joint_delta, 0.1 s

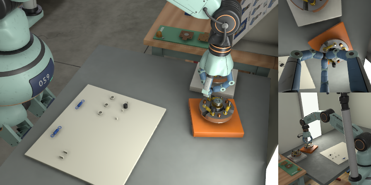R joints -2 54 54 -1 64 45, 646 24 91, -1 0 -100, 73 -68 0, 9, tips 0 -13 131, 11 6 131, -10 6 131. Torso joints 272. Base. Camera 666 -708 717, -24 70 -67, 95 32 0

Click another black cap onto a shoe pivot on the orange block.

R501506499502491496491t500504498i495497496m505496496 B500500500
